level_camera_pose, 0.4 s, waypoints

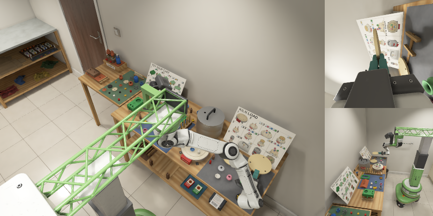R 557 1371 756, 53 0 85, 0 100 0, 8. Base. Camera 2305, -3 71 71, 100 4 0
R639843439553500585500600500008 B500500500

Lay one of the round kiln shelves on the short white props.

R637837432552499585501600501000
